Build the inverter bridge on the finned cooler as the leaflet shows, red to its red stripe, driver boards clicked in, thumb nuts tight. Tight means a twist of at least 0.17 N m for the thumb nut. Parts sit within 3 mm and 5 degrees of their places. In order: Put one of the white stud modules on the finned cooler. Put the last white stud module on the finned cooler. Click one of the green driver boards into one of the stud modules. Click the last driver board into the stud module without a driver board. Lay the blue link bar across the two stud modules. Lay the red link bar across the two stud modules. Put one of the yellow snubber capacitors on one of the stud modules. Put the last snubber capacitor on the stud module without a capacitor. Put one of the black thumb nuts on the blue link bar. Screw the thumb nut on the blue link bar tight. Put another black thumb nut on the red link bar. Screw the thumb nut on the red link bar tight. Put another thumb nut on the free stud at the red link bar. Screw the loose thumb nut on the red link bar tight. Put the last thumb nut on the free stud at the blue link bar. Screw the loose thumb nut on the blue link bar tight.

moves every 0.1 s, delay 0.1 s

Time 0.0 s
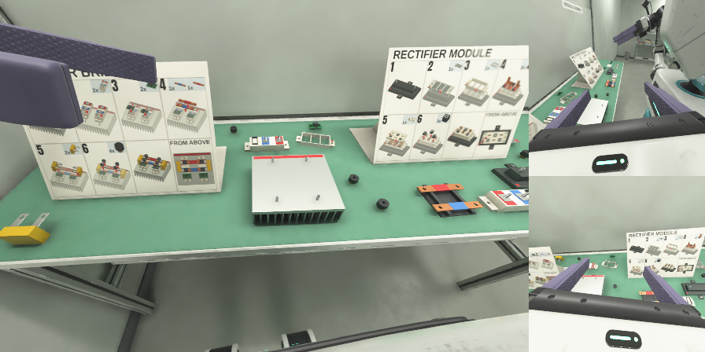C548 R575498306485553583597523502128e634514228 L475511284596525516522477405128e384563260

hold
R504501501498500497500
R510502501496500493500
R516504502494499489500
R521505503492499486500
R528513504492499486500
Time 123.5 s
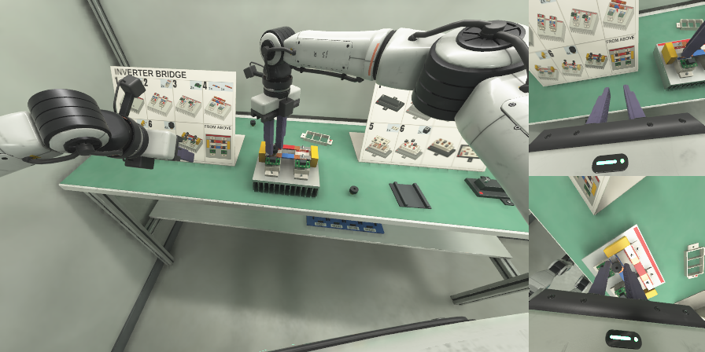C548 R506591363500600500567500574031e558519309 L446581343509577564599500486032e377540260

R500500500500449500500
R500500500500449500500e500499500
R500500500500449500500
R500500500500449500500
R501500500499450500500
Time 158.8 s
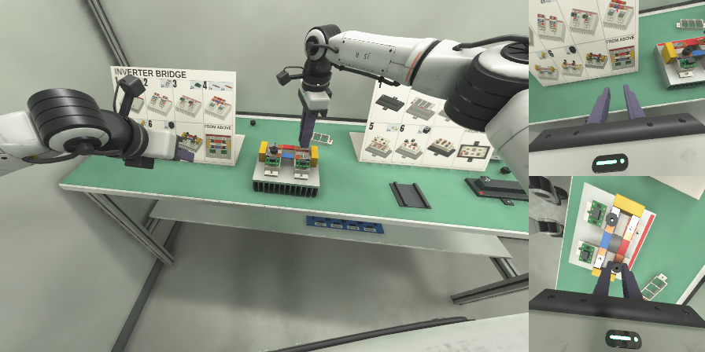C548 R530591371500600500503500600022e573523309 L446581343509577564599500486032e378540260

R500501500500553500500
R500501500500553500500
R500501500499553500500e498496499
R500501500499554500500
R500501500500554500500
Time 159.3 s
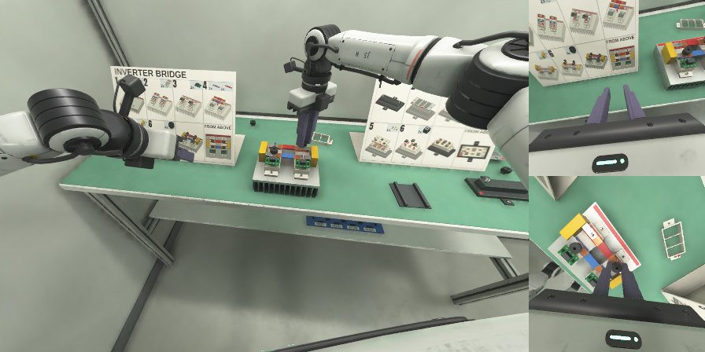C548 R530592371500600500587500550022e572521309 L446581343509577564599500486032e378540260

R500501500500553500500
R500501500500553500500
R500501500500553500500
R500501500500553500500
R500501500500553500500e498494499
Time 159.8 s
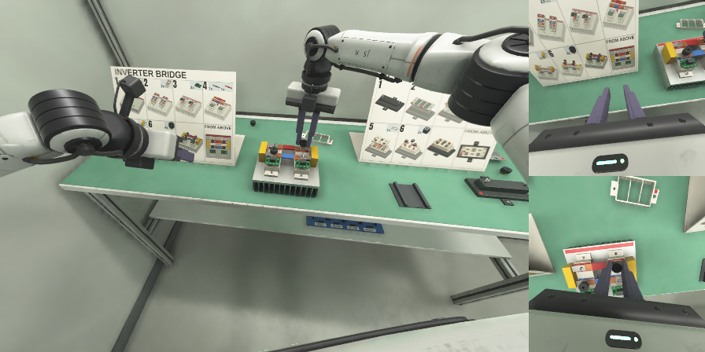C548 R530592371500600500588500452022e572520308 L446581343509577564599500486032e378540260

R500501500500554500500
R500501500500554500500
R500501500500553500500
R500501500500553500500
R500501500500553500500
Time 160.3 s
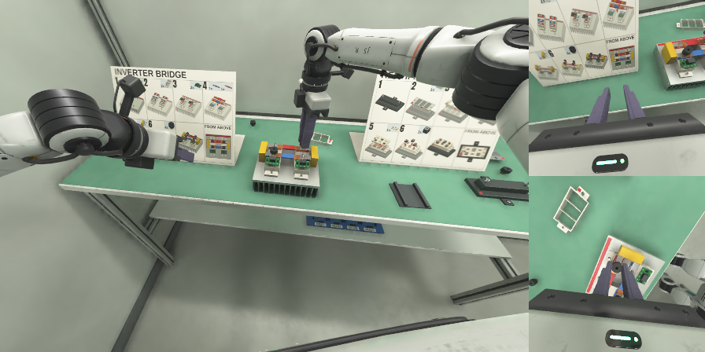C548 R530592371500600500504500400022e571518308 L446581343509577564599500486032e377540260

R500501500500550500515
R500501500500531500509
R500501500500510500500
hold
hold
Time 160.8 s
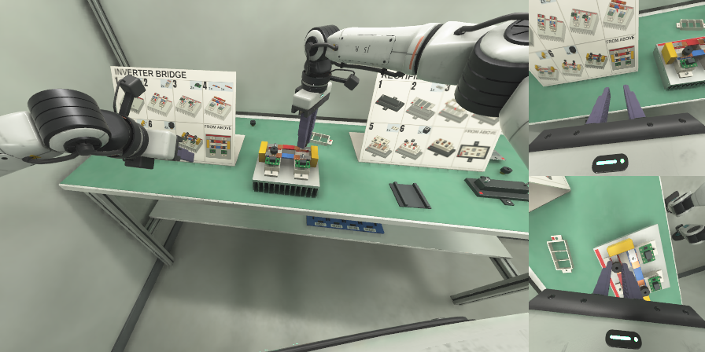C548 R530592371500600500440500420022e571517308 L446581343509577564599500486032e377540260

hold
R500499500500496500500
R500499500500477500500
R500500500500457500500
R500500500500448500500
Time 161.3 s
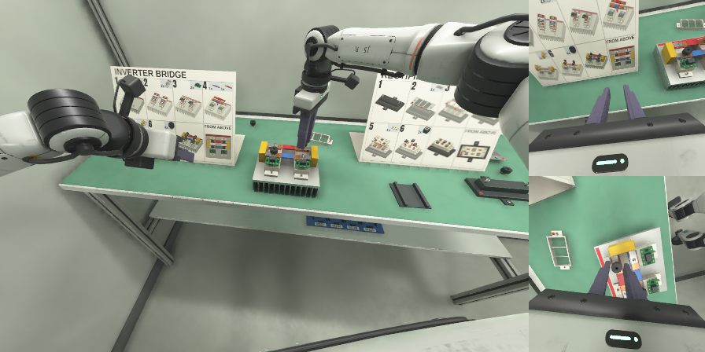C548 R530592371500600500453500412031e571517308 L446581343509577564599500486032e377540260

R500500500500447500500
R500500501500447500500
R500500501500447500500
R500500500500447500500e500500500
R500500500500447500500
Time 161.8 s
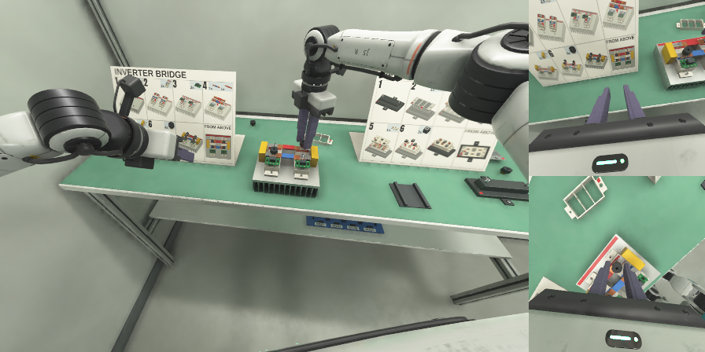C548 R530592371500600500550500413031e571519308 L446581343509577564599500486032e377540260

R499500500500447501500
R500501500500447501500
R501500500501446500500
R500500500500446500500
R500500500500447500500
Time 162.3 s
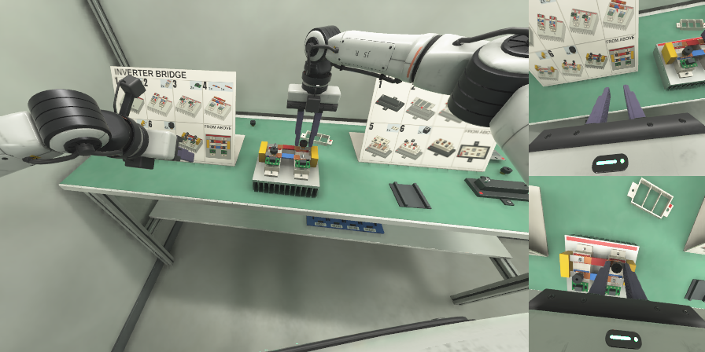C548 R530592371500600500600500497031e572521308 L446581343509577564599500486032e377540260

R499500500500447500500
R500500500500447500500
R500500500500447500500
R500500500500447500500
R500500500500447500500
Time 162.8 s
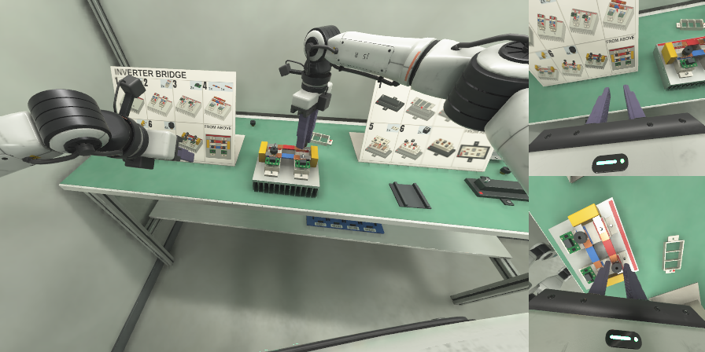C548 R530592371500600500554500584031e572523309 L446581343509577564599500486032e377540260

R500500500500447500500
R500500500500446500500e500499500
R500500500500446500500
R500500500500447500500
R500501500500447500500
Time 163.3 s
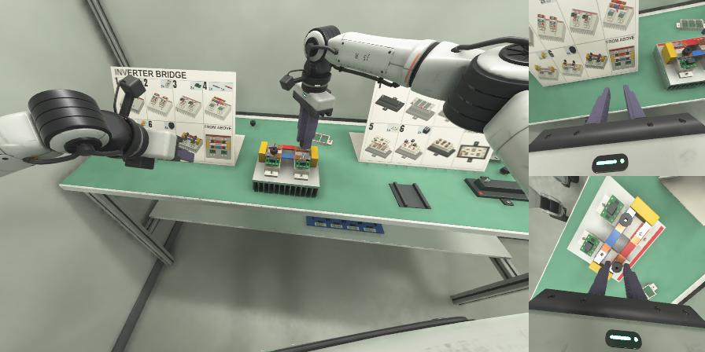C548 R530592371500600500456500590031e573523309 L446581343509577564599500486032e377540260

R500500500500451500481
R500500500500469500500
R500500500500488500500
hold
hold
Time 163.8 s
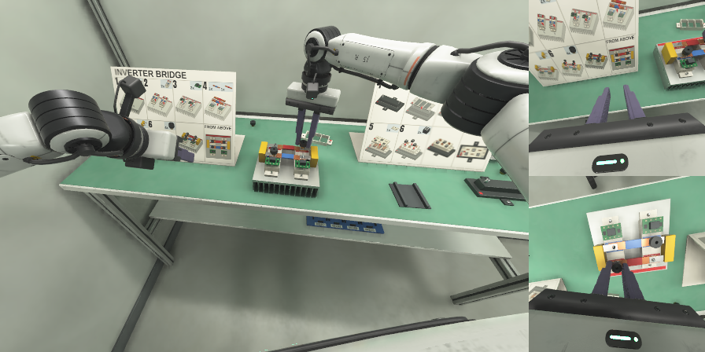C548 R530592371500600500409500541024e573525309 L446582343509577564599500486032e377540260

hold
hold
R500500500500522500500
R500500500500545500500
R500500500500553500500
R500500500500553500500
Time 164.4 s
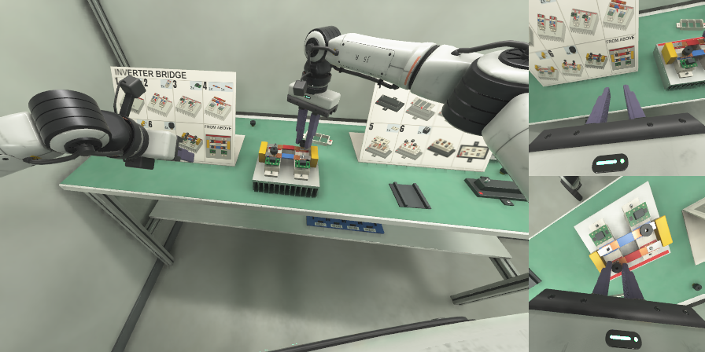C548 R530592371500600500435500576023e573524309 L446582343509577564599500486032e377540260

R500500500500553500500e498495500
R500500500499554500500
R500500500500554500500
R500500500500553500500
R500500500500553500500
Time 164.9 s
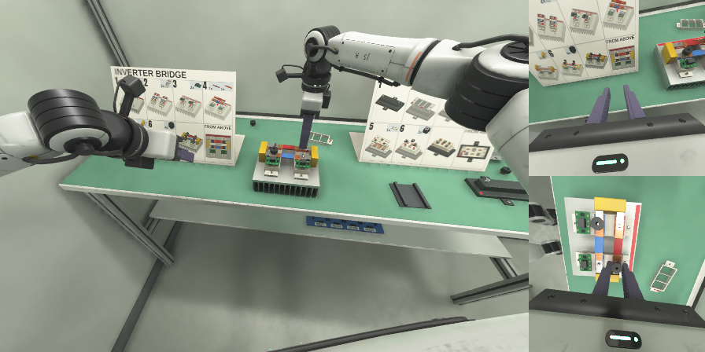C548 R530592371500600500531500595023e573523309 L446581343509577564599500486032e377540260

R500500500500554500500
R500500500500554500500
R500500500500553500500
R500500500500553500500e498496500
R500500500500553500500
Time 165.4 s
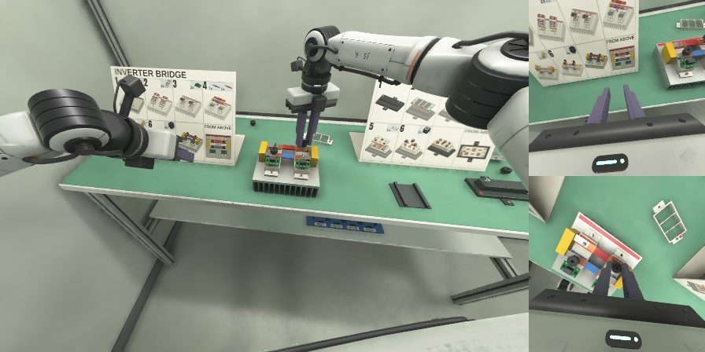C548 R530592371500600500597500522023e572522309 L446581343509577564599500486032e377540260

R500500500500554500500
R500500500500554500500
R500500500500553500500
R500500500500553500500
R500500500500553500500e498494499
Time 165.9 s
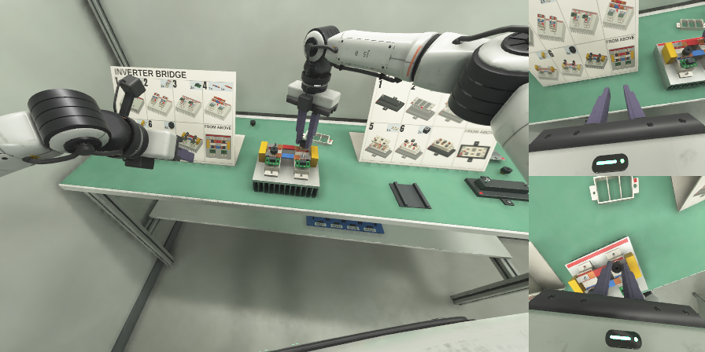C548 R530592371500600500570500428023e572520308 L446581343509577564599500486032e378540260

R500500500500553500500
R500500500500554500500
R500500500500554500500
R500500500500553500500
R500500500500550500514
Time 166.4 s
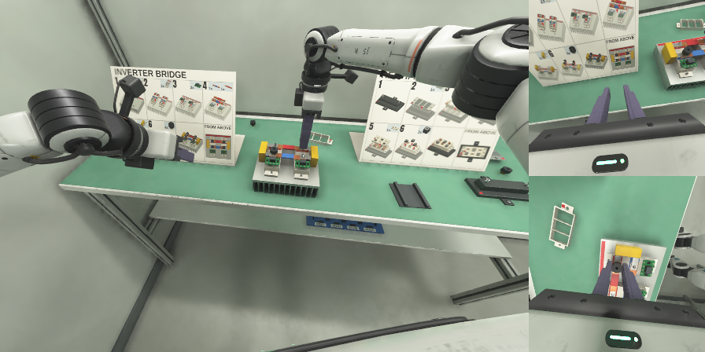C548 R530592371500600500475500403023e571518308 L446581343509577564599500486032e377540260

R500500500500531500508
R500500500500510500500
hold
hold
hold
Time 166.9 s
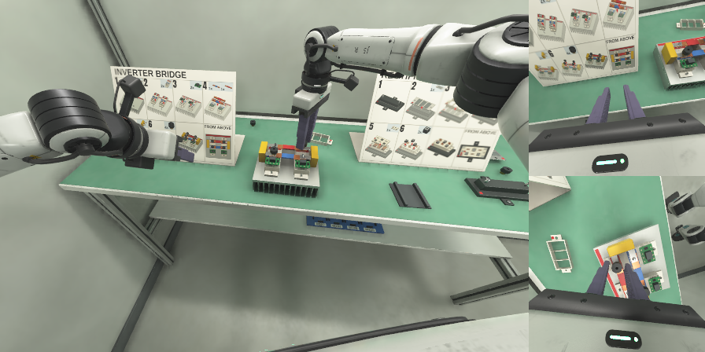C548 R530592371500600500441500419031e571517308 L446581343509577564599500486032e377540260

R500500500500496500500
R500500500500477500500
R500500500500457500500
R500500500500449500500
R500500500500447500500
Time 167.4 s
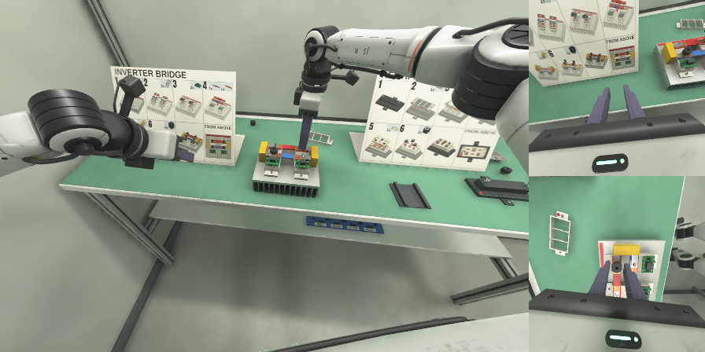C548 R530592371500600500481500402031e571518308 L446581343509577564599500486032e377540260

R501500500500447500500
R501500500500447500500
R500501500500447500500e501500499
R499500500500447500500
R499499500500446500500
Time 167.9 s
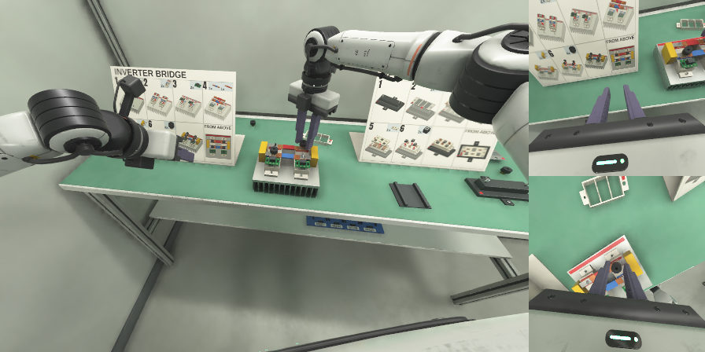C548 R530592371500600500574500433031e571519308 L446581343509577564599500486032e377540260

R500500500500446501500
R501501500500447501500
R500500500500447500500
R500500500500447500500
R499500500500447500500
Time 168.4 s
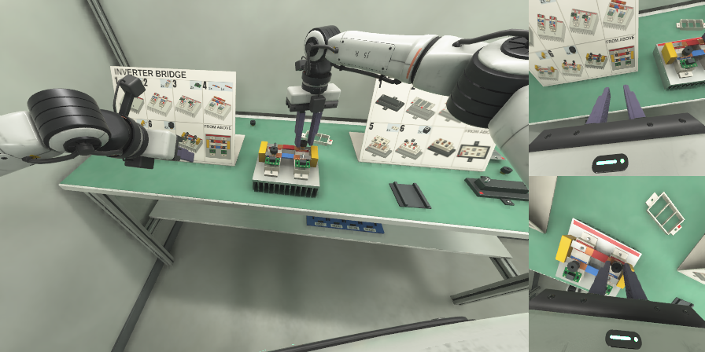C548 R530592371500600500596500528031e572521308 L446581343509577564599500486032e377540260

R500500500500447500500
R500500500500446500500
R500500500500447500500
R500500500500447500500
R500500500500447500500
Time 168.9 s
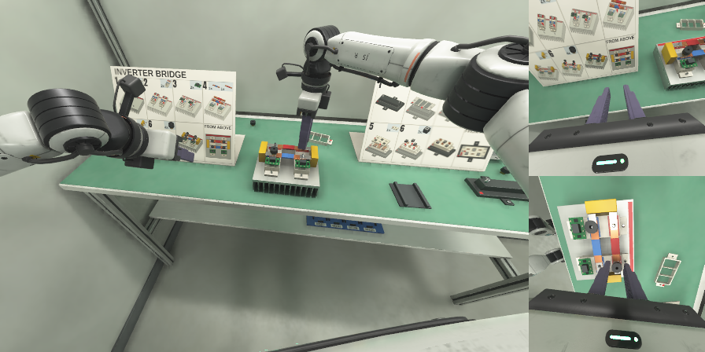C548 R530592371500600500526500597031e572523309 L446581343509577564599500486032e377540260

R500500500500447500500e500499500
R500500500500447500500
R500500500500446500500
R501501500500446500500
R500500501500451500481
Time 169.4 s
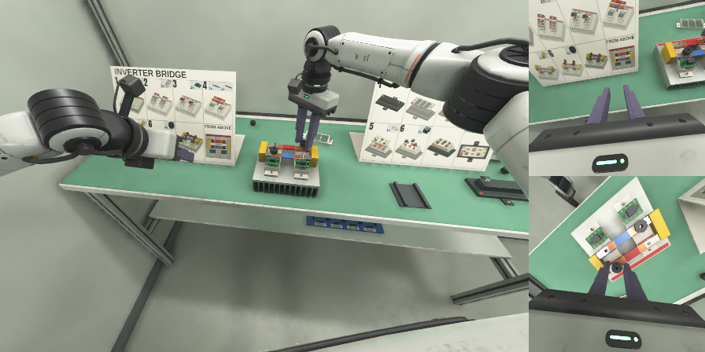C548 R530592371500600500430500572031e573524309 L446581343509577564599500486032e378540260

R500500500500469500500
R500500500500488500500
hold
hold
R500500500500500500500
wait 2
R500500500500523500500
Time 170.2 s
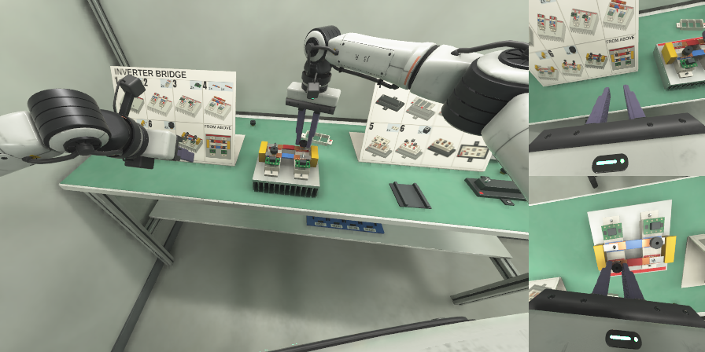C548 R530592371500600500408500540024e573524309 L446581343509577564599500486032e377540260

R500500500500546500500
R500500500500553500500
R500500500500553500500
R500500500500553500500e499494499
R500500500500554500500
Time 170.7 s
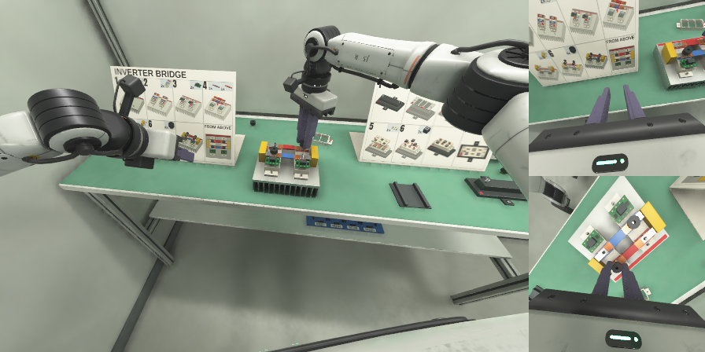C548 R530592371500600500460500592024e573524309 L446581343509577564599500486032e377540260

R500500500500554500500
R500500500500553500500
R500500500500553500500
R500500500500554500500
R500500500500554500500
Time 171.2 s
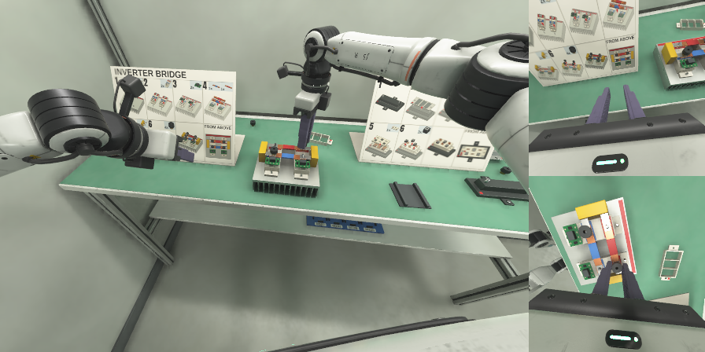C548 R530592371500600500558500581024e572522309 L446581343509577564599500486032e378540260

R500500500500553500500
R500500500500553500500
R500500500500554500500
R500500500500554500500
R500500500500553500500e499494499
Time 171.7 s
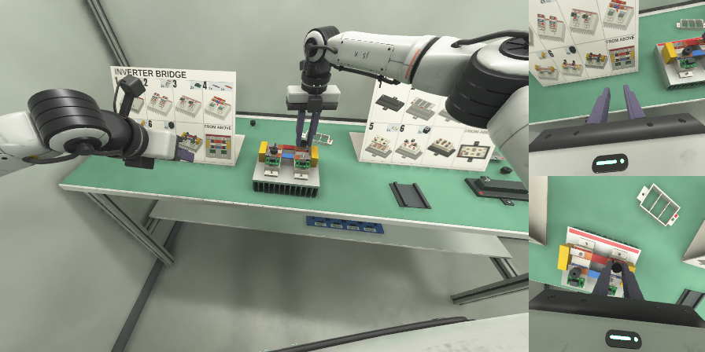C548 R530592371500600500600500492024e572521309 L446581343509577564599500486032e378540260

R500500500500553500500
R500500500500554500500
R500500500500554500500
R500500500500553500500
R500500500500553500500
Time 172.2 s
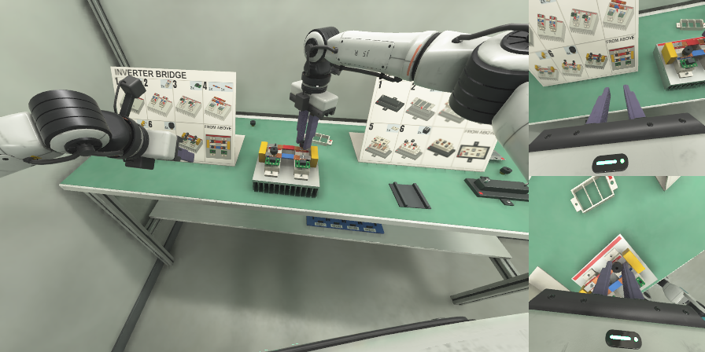C548 R530592371500600500544500410024e571519308 L446582343509577564599500486032e378540260

R500500500500554500500
R500500500500554500500
R500500500500550500514
R500500500500531500507
hold
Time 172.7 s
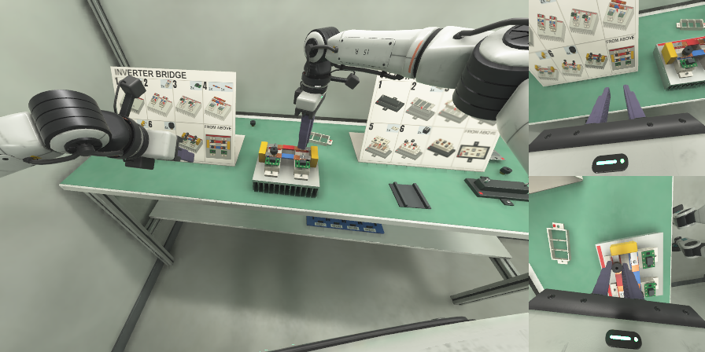C548 R530592371500600500448500414024e571518308 L446582343509577564599500486032e377540260

hold
R500500500500496500500
R500500500500477500500
R501500500500457500500e500500500
R501500500500449500500
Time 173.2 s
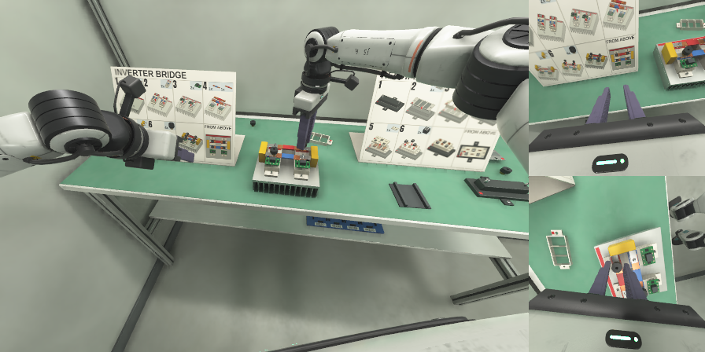C548 R530592371500600500454500411031e571518308 L446582343509577564599500486032e377540260

R499500500500447500500
R500501500500446500500
R500500500501446500500
R500500500501447500500
R500500500500447500500
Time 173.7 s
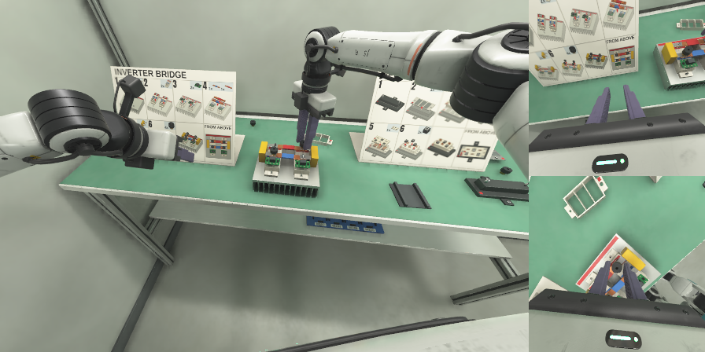C548 R530592371500600500550500414031e572519308 L446581343509577564599500486032e377540260

R500500500500447500500
R500500500500447500500
R500500500500447500500
R500500500500447500500
R500500500500447500500
